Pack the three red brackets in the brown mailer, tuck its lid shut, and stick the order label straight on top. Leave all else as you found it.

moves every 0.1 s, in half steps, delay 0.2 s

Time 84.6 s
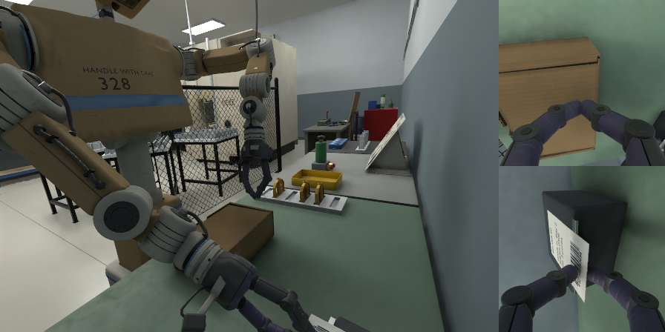C516 R513578307580549465461587531004t500490646i500511647e420498328 L501562395496594466584485447000t500505646i500494646e512462462

Rt500504497i500494497
Rt500507496i500490495
Rt500509496i500490494
Rt500511496i500487494
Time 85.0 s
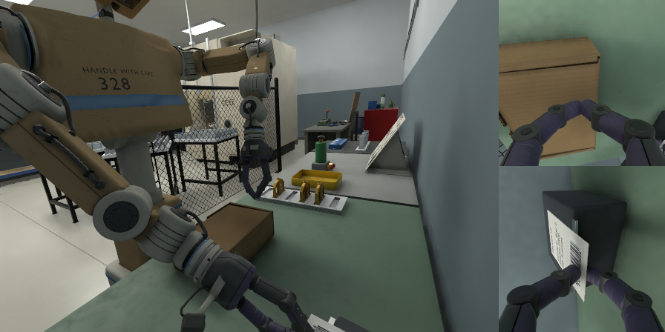C516 R513577307580548465461587531000t500491646i500507647e420498328 L501562395496594466584485447000t500505646i500494646e512462462

Ri500486494
R496494501t500511495i500485493
R497488500t500512495i500484492
R500478497e496494490
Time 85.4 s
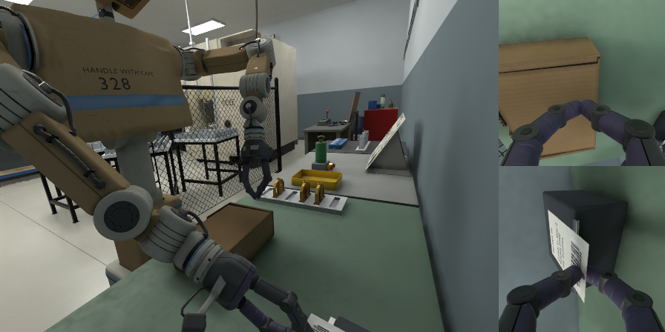C516 R513577307580548465461587531000t500493646i500507647e420498328 L501562395496594466584485447000t500505646i500494646e512462462

R503468495e492490483
R506458492e493484477
R509448492e490478474
R510438491e492472473
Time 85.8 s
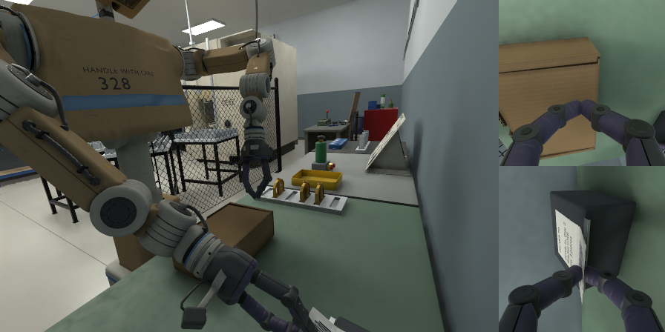C516 R514573306580549465461587531000t500494646i500506646e419495324 L501562395496594466584485447000t500505646i500494646e512462462

R510430496500500500500e496462471
R501434513
R487442536
R473452559
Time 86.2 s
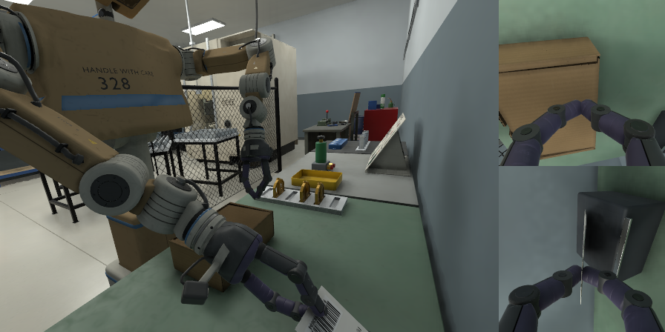C516 R516560305580549465461587531000t500494646i500506646e417487317 L501562395496594466584485447000t500505646i500494646e512462462

R460464578501500501500
R454474589
R452482594503498503500
R451490595505496506500
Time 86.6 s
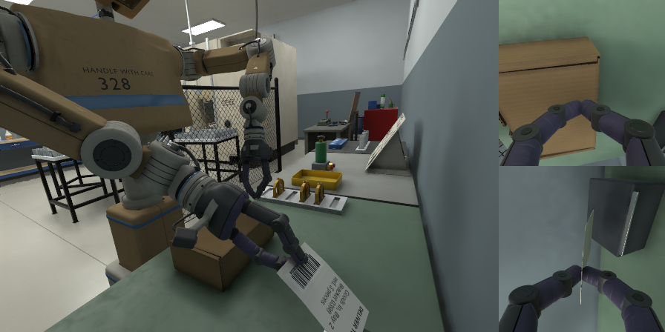C516 R510551318580549465460586532000t500494646i500506646e415482312 L501562395496594466584485447000t500505646i500494646e512462462

R451496592505496509500
R451498595507496510500
R451498595507496510500
R448500598507494510500
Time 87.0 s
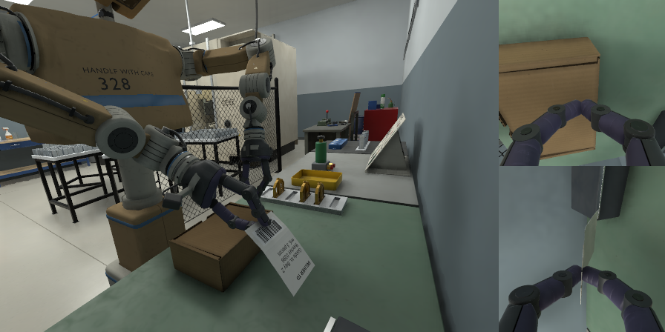C516 R500550338578554469455583533000t500494646i500506646e414485313 L501562395496594466584485447000t500505646i500494646e512462462

R449500596508494509500
R451498595508496509500
R451498592507496510500t500511494i500486494
R451498589505496509500
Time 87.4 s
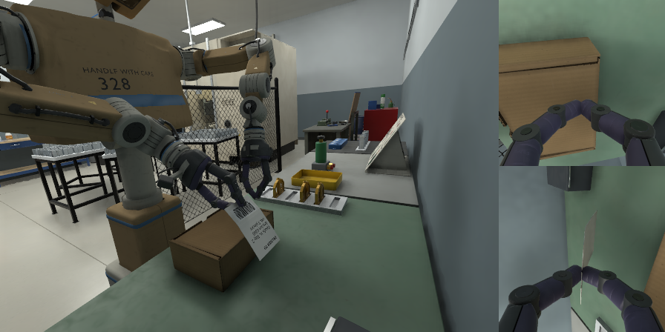C516 R489550359575561476448578536000t500494646i500506646e411499319 L501562395496594466584485447000t500505646i500494646e512462462

R454498584505496509500
R462498572505496506500
R473498551504498504500
R483498529
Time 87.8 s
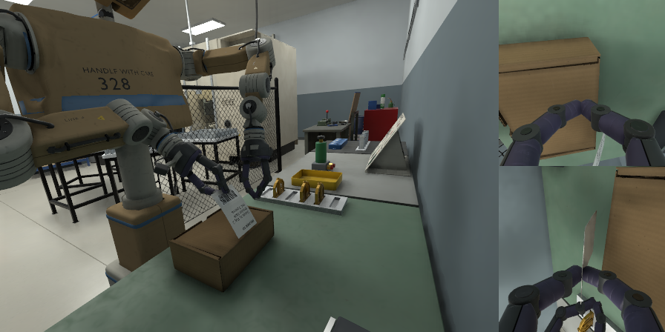C516 R479550377571568481441572538000t500494646i500506646e406515332 L501562395496594466584485447000t500505646i500494646e512462462

hold
R497498503
hold
hold
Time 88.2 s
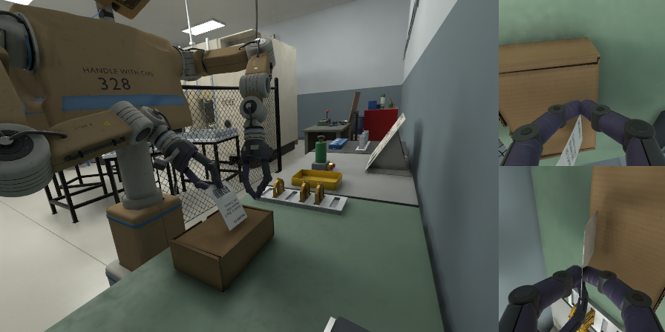C516 R477550383570569482440571538000t500494646i500506646e406517335 L501562395496594466584485447000t500505646i500494646e512462462

hold
hold
hold
R499498499
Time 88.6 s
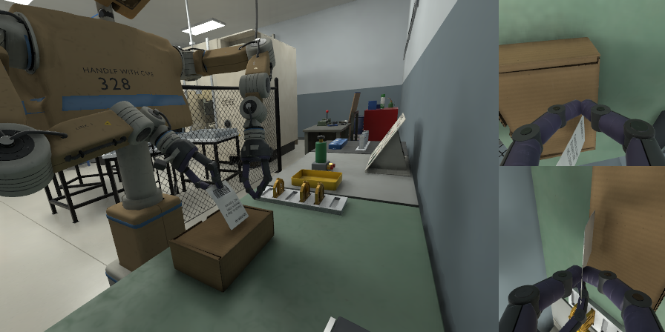C516 R477550383570569482440571538000t500494646i500506646e406517335 L501562395496594466584485447000t500505646i500494646e512462462

hold
R497498500
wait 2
R497508503
R497520503
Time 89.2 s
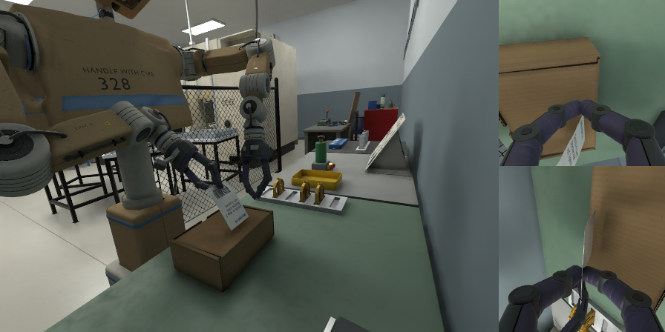C516 R477550383570569482440571538000t500494646i500506646e406517335 L501562395496594466584485447000t500505646i500494646e512462462

R493528504
R485532508500498500500
R478534512
R475534514 L497498500
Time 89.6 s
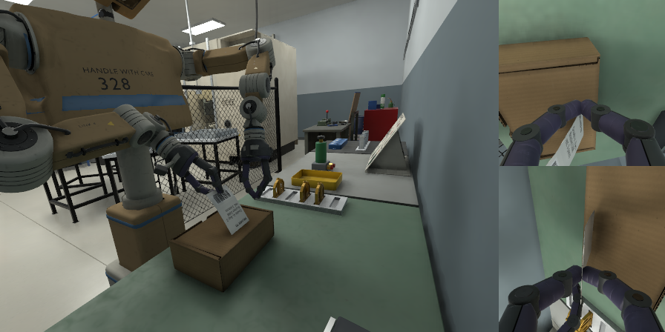C516 R476555383570569482440571538000t500494646i500506646e411512333 L501562395496594466584485447000t500505646i500494646e512462462

R479532513501500501500 L492502494
R485532508 L484508485
R490530504504500504500 L476518470
R494526503504500507500 L470524460
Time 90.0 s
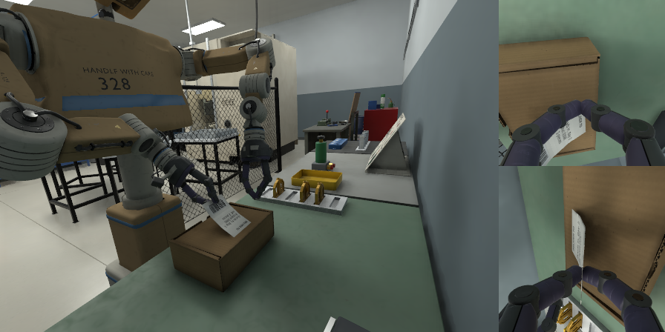C516 R472563386571569483440571538000t500494646i500506646e416508334 L500563394496594466584485447000t500505646i500494646e512463460

R494524500504500507500 L466524456
R497520500504500507500 L467524457
R499514499504500507500 L474524465
R499508499504500504500 L480522475
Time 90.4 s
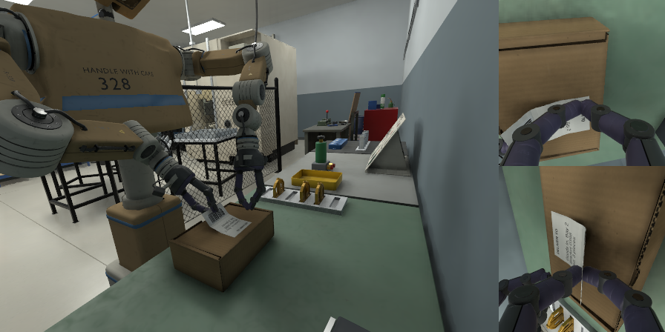C516 R471569386568572484437567540000t500494646i500506646e415509334 L494568385496594466584485447000t500505646i500494646e507469450

L488520487
L495514497
L499506501
hold
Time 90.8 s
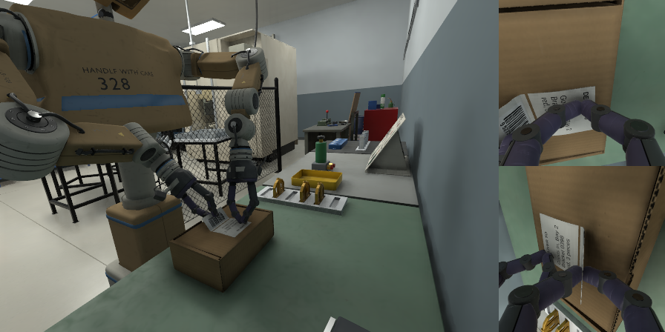C516 R471571386565574486435564541000t500494646i500506646e414509334 L491573380496594466584485447000t500506646i500495646e504473447

hold
hold
Re512494508
Re522488515
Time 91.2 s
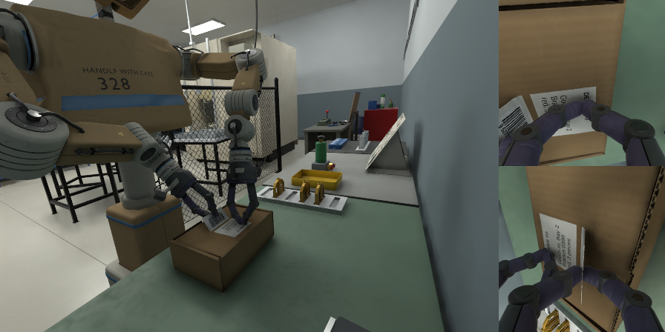C516 R471571386565574486435565541000t500494646i500506646e414509334 L491573380496594466584485447000t500506646i500495646e504473447

Re527484519
Re530482522
Re533476524
Re538470528
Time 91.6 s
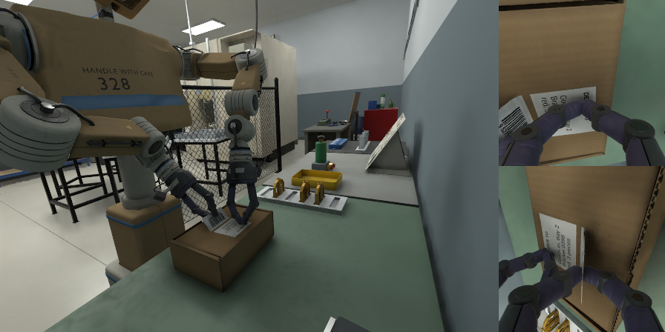C516 R471571386566574486436565541000t500494646i500506646e420506337 L491573380496594466584485447000t500506646i500495646e504473447

Re545460532
R500498500500500503500t500507497i500492497e541458528 L499504501
R504496499t500501500i500498500e525468513
R506494497501500504500t500498500i500502500e513478499
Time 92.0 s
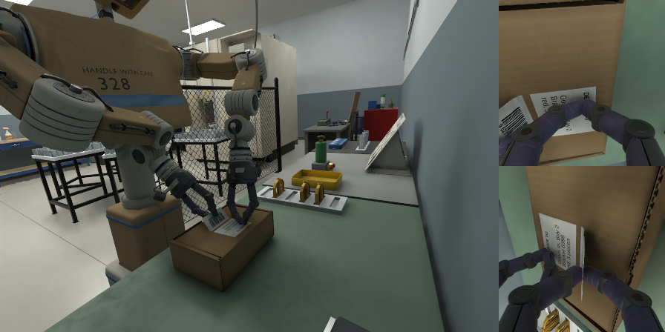C516 R471571386565574486435564541000t500494646i500506646e428499343 L491573380496594466584485447000t500506646i500495646e504473447

R507494496504500507500t500496500i500504500
R509494495505500512500t500492500i500509500
R507494496509500516500t500488500i500514501
R506494495513500521500t500491500i500515501
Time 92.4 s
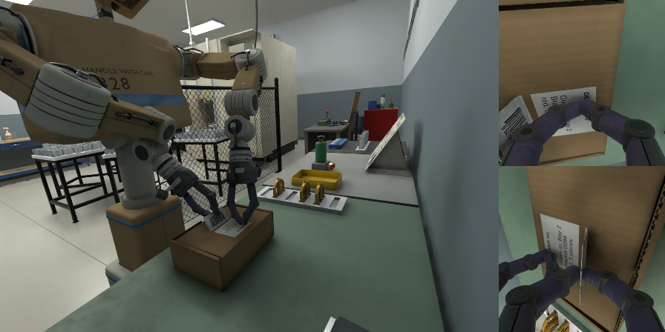C516 R472570385561578488432560542001t500490646i500507645e430495342 L491573380496594466584485447000t500506646i500495646e504473447

R503498497517500525500i500514502
R503500497518500529500t500499500i500511502
R501498499520500531500
R500498500520500531500i500503501
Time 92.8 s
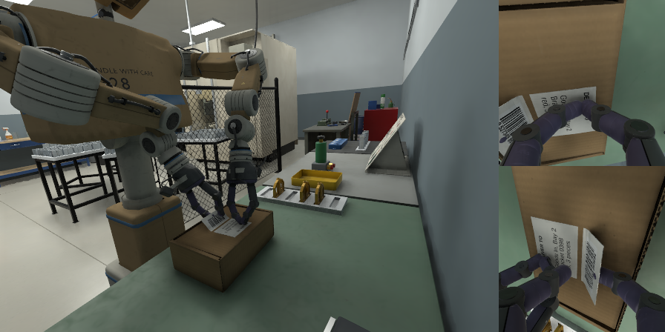C516 R473571385546588497423542548025t500481646i500523646e430490336 L491573380496594466584485447000t500506646i500495646e504473447

R499500501520500531500i500501500
R499500501518500529500i500499500
R499498501518500529500i500499500
R497498503517500525500i500499500
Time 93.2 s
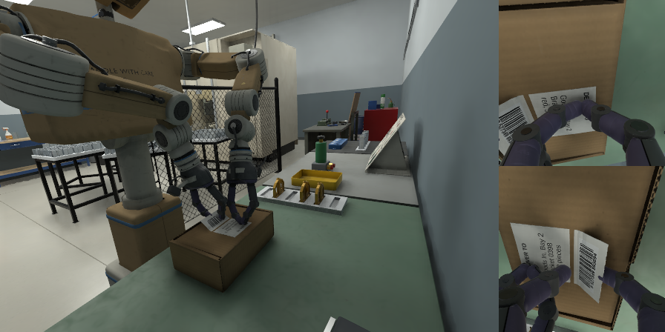C516 R473571385526596510417517553025t500481646i500522647e430487334 L491573380496594466584485447000t500506646i500495646e504473447

R496498504514500519500
R493496504511500515500i500501500
R488494508504500507500i500501500
R488492508499500499500i500498500
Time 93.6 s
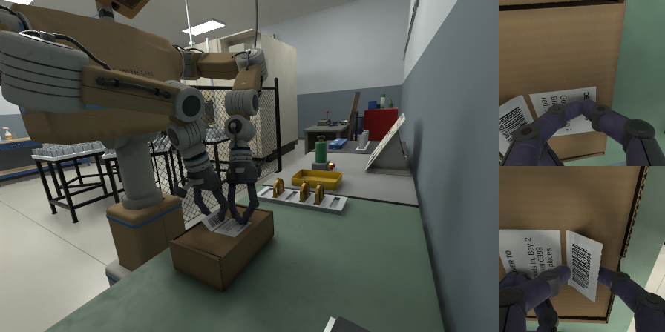C516 R472571385510597521415497553023t500481646i500520647e430487334 L491573380496594466584485447000t500506646i500495646e504473447

R490494507496500496500
R491494502
R494496500499500499500
hold
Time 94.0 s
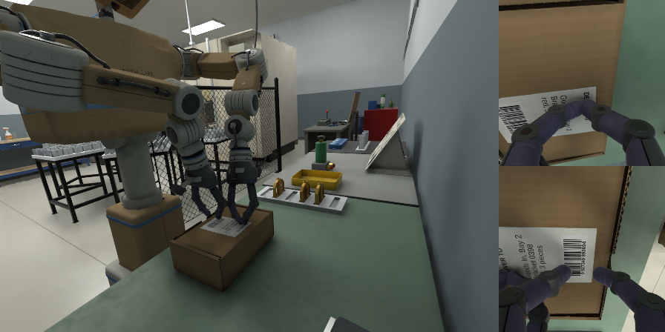C516 R470571387511597519415499553021t500481646i500519647e430487334 L491573380496594466584484447000t500506646i500495646e504473447

hold
R493490493499500496500 L497504497
R488478484495500491500 L496504490
R483466472492500485500 L495502480
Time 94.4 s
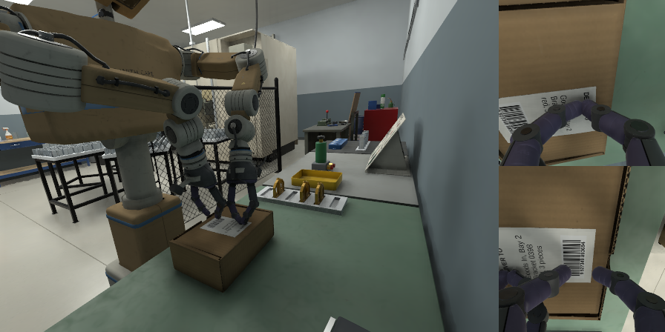C516 R470570386513597519415501553021t500481646i500518647e430486333 L491573380496594466584485447000t500506646i500495646e504473446

R480458459491500484500 L494500476
R478454442491500484500 L491494481
R479456428492500488500 L486486494
R481458418493500493500 L471486510
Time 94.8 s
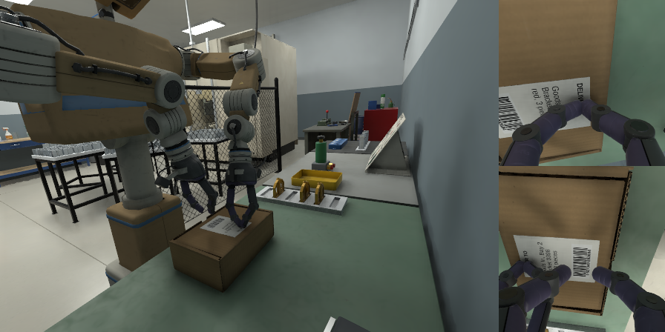C516 R467562377524596513416514553021t500481646i500518647e425482323 L490573376496594466584485447000t500506646i500494646e501473443

R484462416495500494500 L458492525
R489466419496500496500 L456502529e503500503
R493472429 L468510524
R496474439e461474465 L479512516
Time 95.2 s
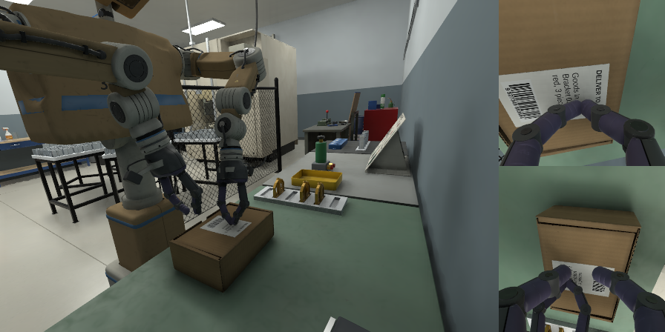C516 R464554359529595509417520553021t500481646i500518647e414476310 L483572379496594466584484447000t500506646i500494646e502472444

R500476452e470478476 L487508509
R500482467e480484483 L482504513
R498486480 L472504520
R498492491499500499500 L465504526
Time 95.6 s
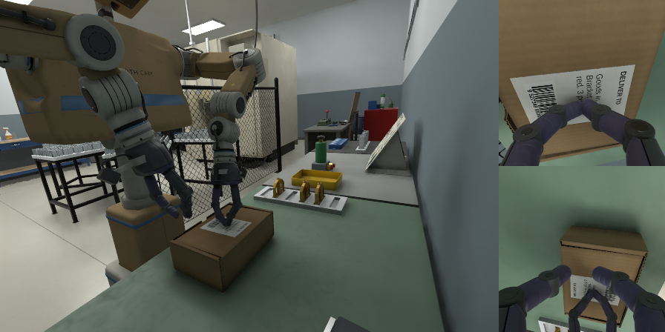C516 R463549347529595509417520553021t500481646i500518647e407472305 L479573381496594466584484448000t500506646i500495646e502473444

L459504529
L466502525
L478496520
L495482518
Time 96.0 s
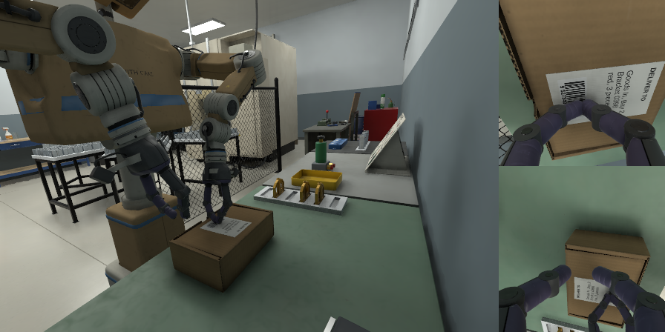C516 R463549346530595509417521552021t500481646i500518647e406471304 L472574386496594465584484447000t500506646i500495646e502474445

L506464519
L509462516
L506468513
L504482507
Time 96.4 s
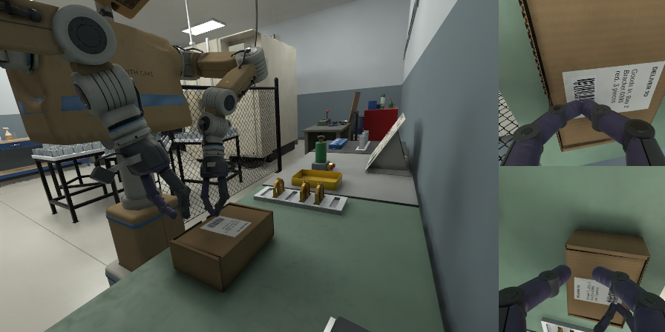C516 R463549346530595509417521552021t500481646i500518647e406471304 L472568389496594466584484447000t500506646i500495646e505470447

hold
hold
hold
hold
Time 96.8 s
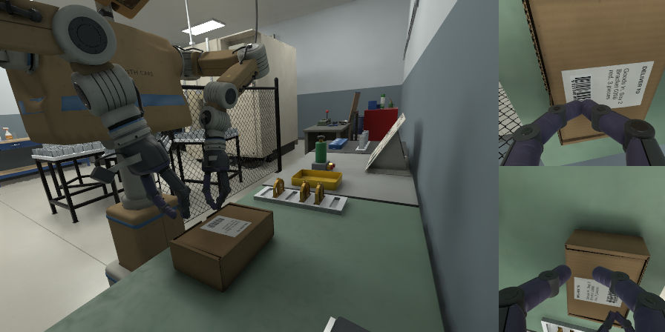C516 R463549346530595509417521552021t500481646i500518647e406471304 L473566390496594466584485447000t500506646i500495646e505469448

hold
R500496506
hold
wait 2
Rt500488500i500512500 L509490513t500492496i500512494
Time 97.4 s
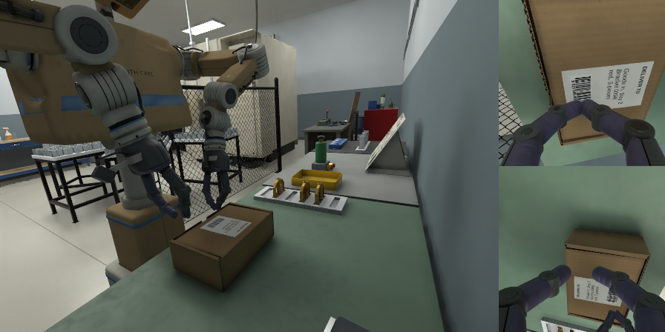C516 R464549346530595509417521552021t500481646i500518647e406471304 L473566390496594466584485447000t500506646i500495646e505469448

R499494501t500485500i500515500 L520482525t500506499i500496498
R499492501 L533470543t500521500i500479500e526468544
R499492501 L546460558t500522500i500473500e532458563
R499490501t500499500 L556454565t500521501i500476502e532456578
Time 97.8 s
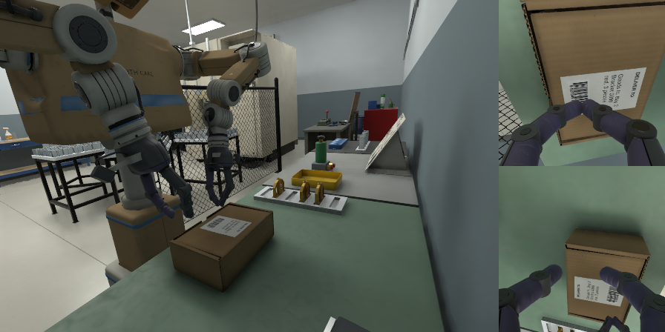C516 R463548346530595509418521552046t500468646i500530647e406471304 L478563395496594466584484447005t500512646i500491645e509465454

R497490500499498501500 L558452568t500511500
R497490500 L557454567
R497492500 L552458561i500498500
R497492500 L538466546
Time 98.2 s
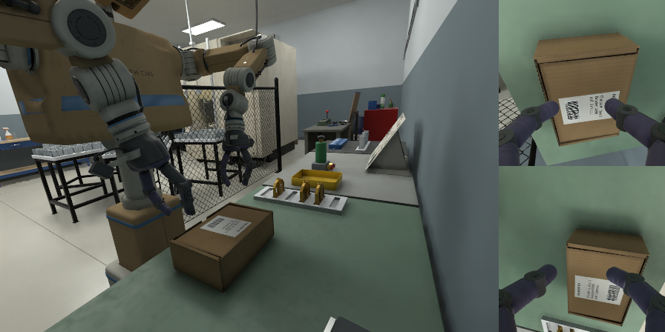C516 R463547346529595508417521552050t500467646i500533647e406470304 L490553409496594466584484447049t500533646i500468647e515456472

L524478530501500499500
L511488515
hold
R497498500
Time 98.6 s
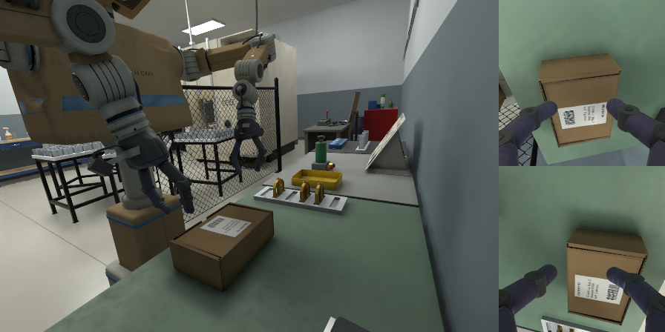C516 R463546346529595508417521552050t500467646i500533647e406469304 L496548416496594466583484447050t500533646i500467647e516452482

hold
hold
hold
hold
